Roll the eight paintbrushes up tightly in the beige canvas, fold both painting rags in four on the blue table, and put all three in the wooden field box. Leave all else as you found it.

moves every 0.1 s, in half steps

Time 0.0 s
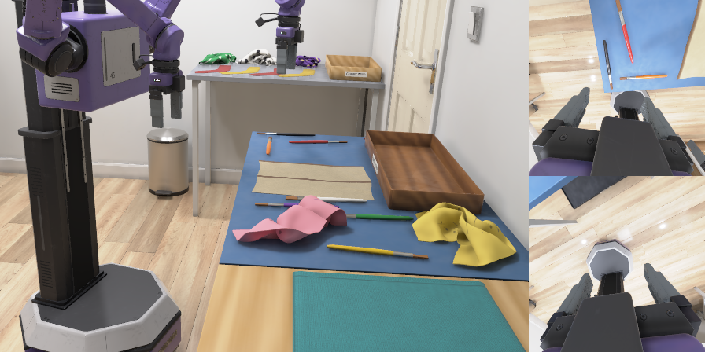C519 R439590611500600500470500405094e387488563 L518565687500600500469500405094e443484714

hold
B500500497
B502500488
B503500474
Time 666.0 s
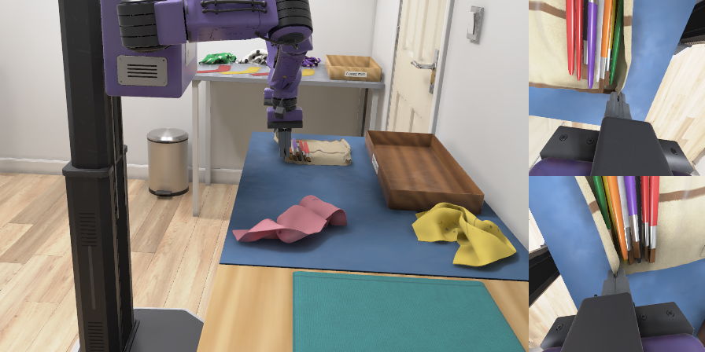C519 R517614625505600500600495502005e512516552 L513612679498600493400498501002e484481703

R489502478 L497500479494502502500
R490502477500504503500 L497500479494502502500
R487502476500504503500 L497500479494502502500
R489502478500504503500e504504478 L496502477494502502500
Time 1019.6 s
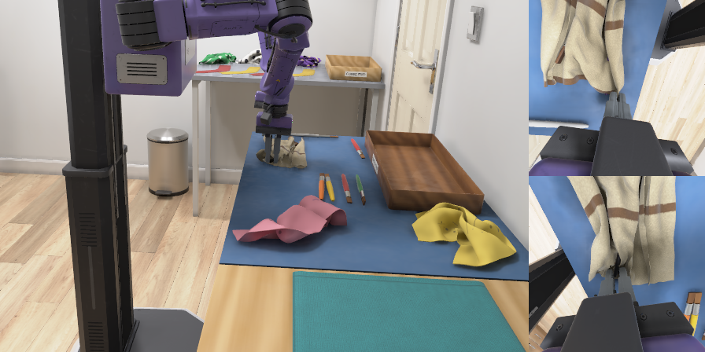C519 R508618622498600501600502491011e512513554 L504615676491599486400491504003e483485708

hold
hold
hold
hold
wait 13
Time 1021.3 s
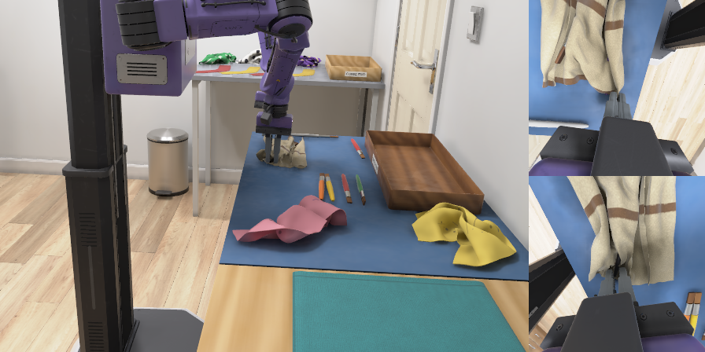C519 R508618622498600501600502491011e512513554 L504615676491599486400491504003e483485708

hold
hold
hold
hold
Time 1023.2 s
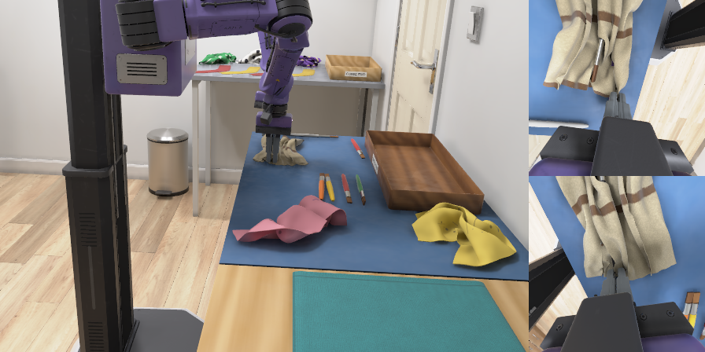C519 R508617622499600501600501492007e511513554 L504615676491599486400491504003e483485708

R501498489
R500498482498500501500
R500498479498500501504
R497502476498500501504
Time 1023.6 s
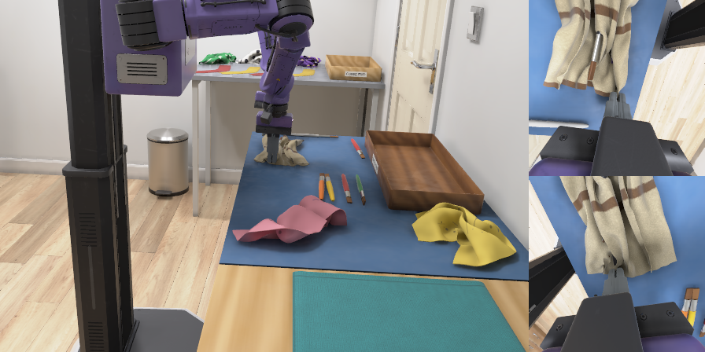C519 R508617620499600500600501492002e512513552 L504615676491599486400491504003e483485708

R497502479
R499500480500500500504
R498500483
R498498486
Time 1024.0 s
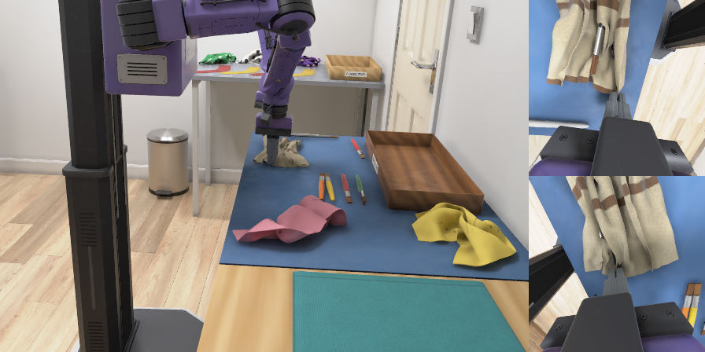C519 R508617617499600500600501492001e512511549 L505615676491599486401491504003e483485708

R499500490
hold
hold
hold
hold
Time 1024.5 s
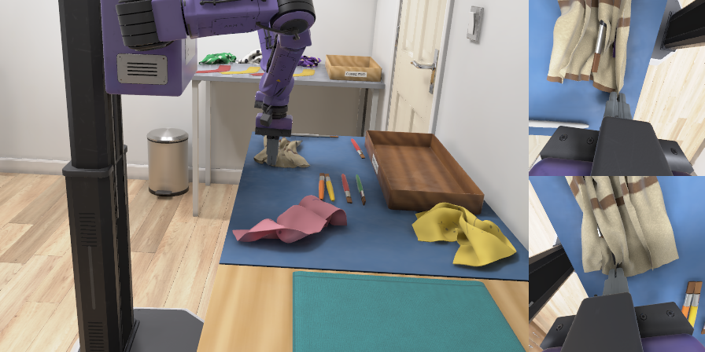C519 R508617616499600500600501492001e512511549 L505615676491599486400491504003e483485708

R500496500 L500496500
R501492504 L502492499
R502486509 L503484497
R503480513 L503478495
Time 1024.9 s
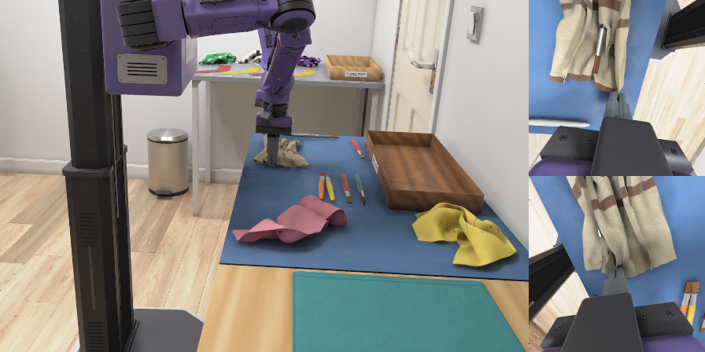C519 R508616616499600500600501492001e512510549 L505613676491599486400491504003e482484708

R506478513e500498500 L506474495
R508476512 L509474495
R511478509 L513476494
R514478507 L514478495
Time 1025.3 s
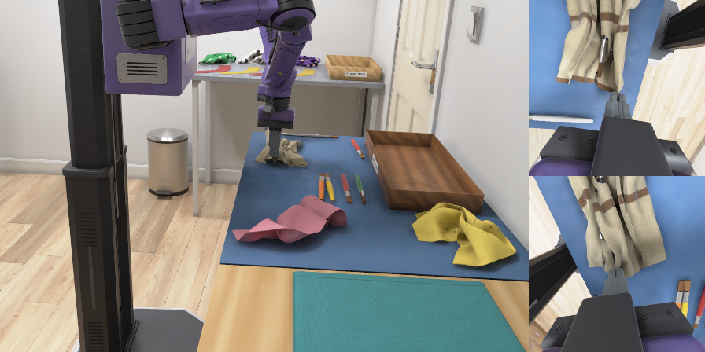C519 R510612618499600500600502492001e512509549 L506609675491599486400491504003e480481708

R515480505 L517478496
R518480503 L520478499500500497500
R521482503 L521480497
R525482502 L524482497
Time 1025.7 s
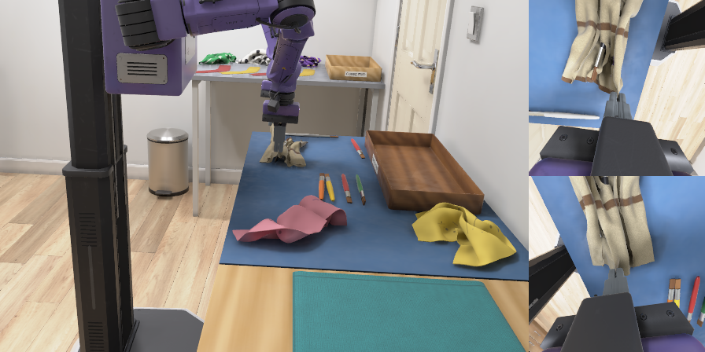C519 R513608619499600500600501492001e512508548 L510605674492599486400492504003e478480708

R528484502 L527482498
R531486499 L529484496
R531488499 L530486498
R531490499 L527488498e500510506
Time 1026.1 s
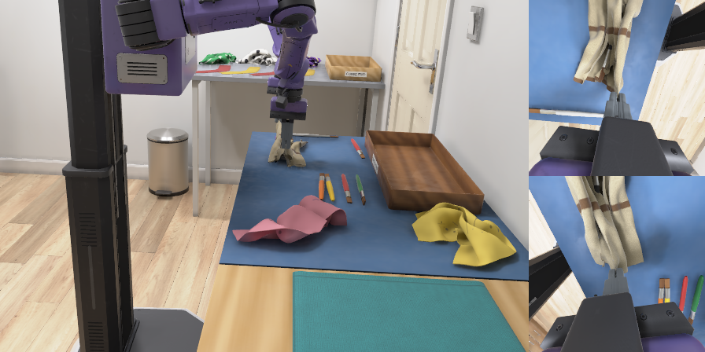C519 R518606619498600500600502492001e512508547 L515603674492599486400492504003e478480708

R526492499 L524490497499500498500e498508504
R520496499 L517494498e498506504
hold
hold
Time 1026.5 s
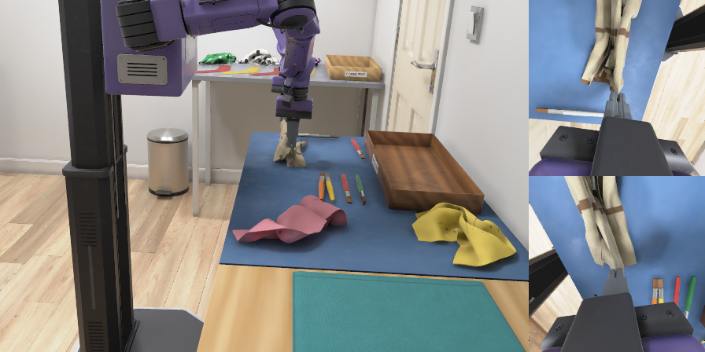C519 R521605619498600500600502492001e512508547 L517602674492599486400493504003e478481709

L500500500
hold
R500498500
hold
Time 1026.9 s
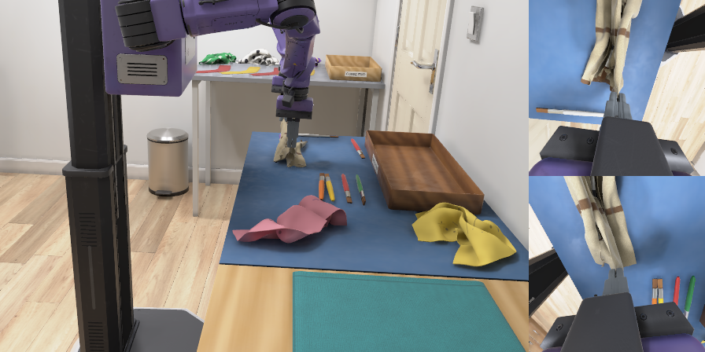C519 R521605619499600500600501492001e512508547 L517602674492599486400493504003e478481709

hold
hold
hold
hold
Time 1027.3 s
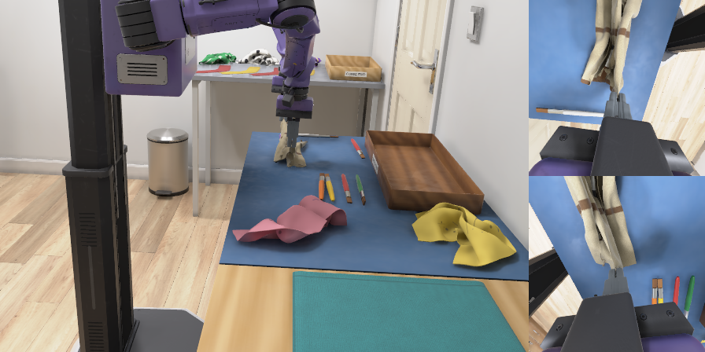C519 R521605619499600500600501492001e512508547 L517602674492599486400493504003e478481709

hold
hold
hold
hold
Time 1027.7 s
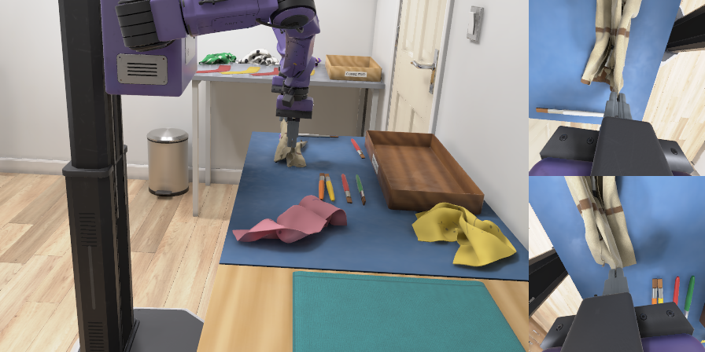C519 R521605619499600500600501492001e512508547 L517602674492599486400493504003e478481709

hold
hold
hold
hold
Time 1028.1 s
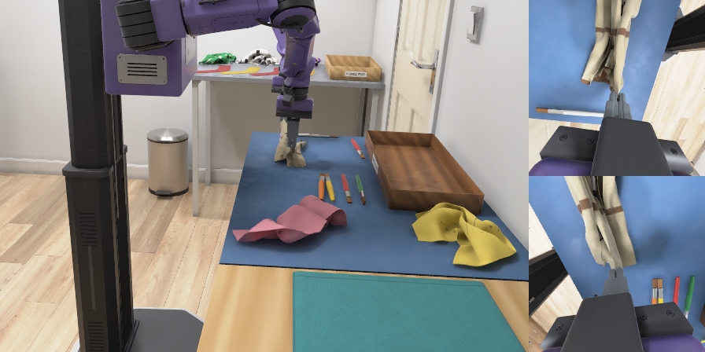C519 R521605619499600500600501492001e512508547 L517602674492599486400493504003e478481709

hold
hold
hold
hold
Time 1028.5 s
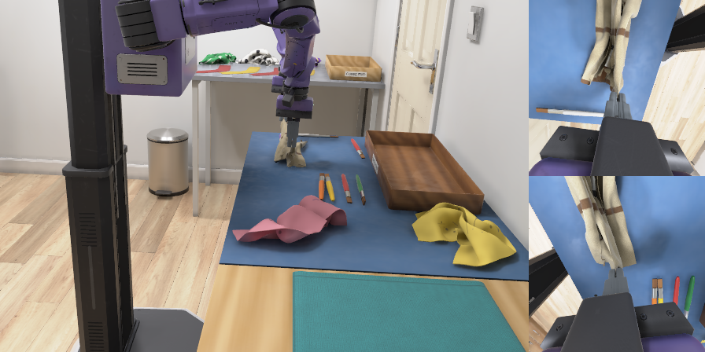C519 R521605619499600500600501492001e512508547 L517602674492599486400493504003e478481709

hold
hold
hold
hold
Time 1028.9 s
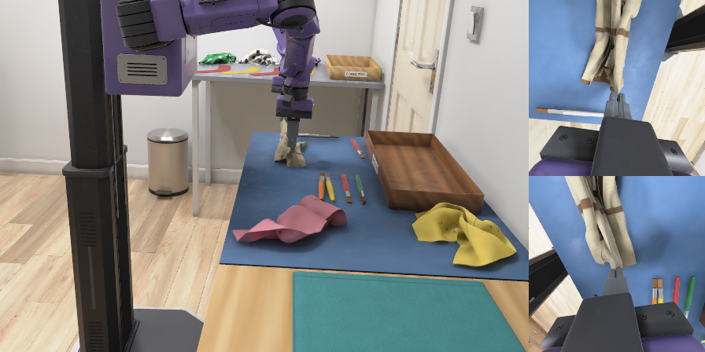C519 R521605619499600500600501492001e512508547 L517602674492599486400493504003e478481709

hold
hold
hold
hold
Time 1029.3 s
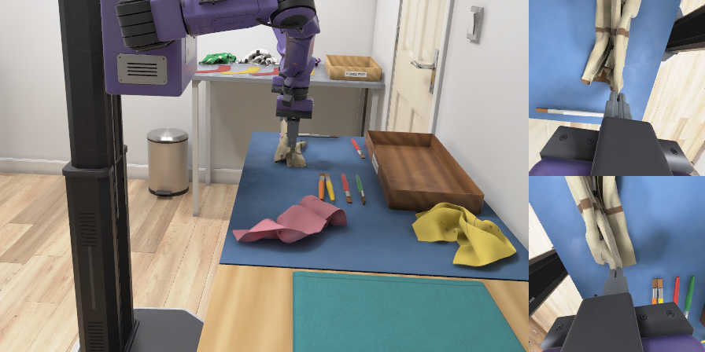C519 R521605619499600500600502492001e512508547 L517602674492599486400493504003e478481709

hold
hold
hold
hold
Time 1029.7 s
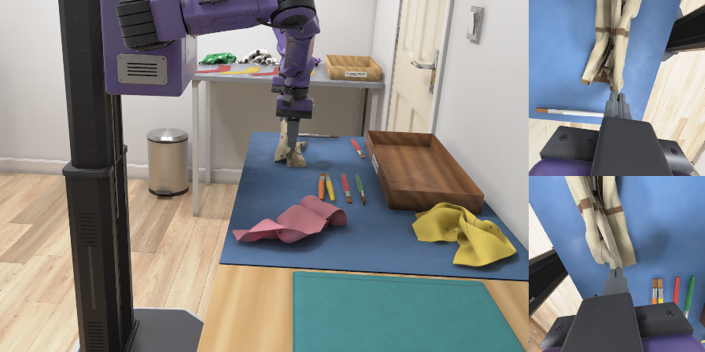C519 R521605619499600500600501492001e512508547 L517602674492599486400493504003e478481709

hold
hold
hold
hold
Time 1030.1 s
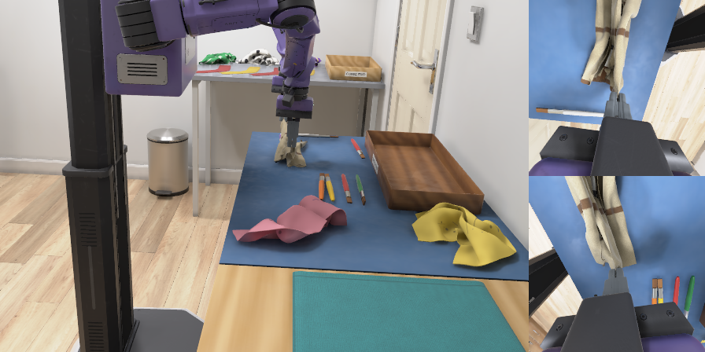C519 R521605619499600500600501492001e512508547 L517602674492599486400493504003e478481709

hold
hold
hold
hold
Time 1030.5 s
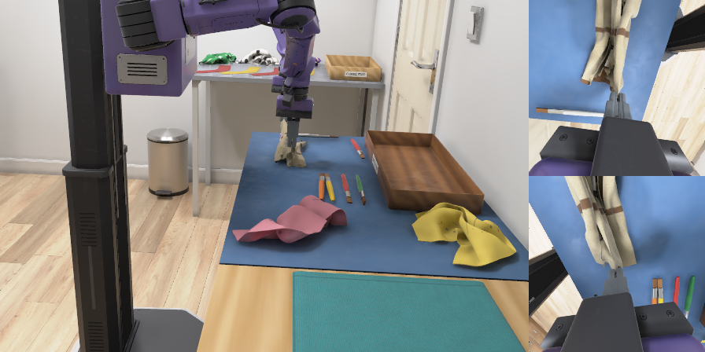C519 R521605619499600500600501492001e512508547 L517602674492599486400493504003e478481709

hold
hold
hold
hold
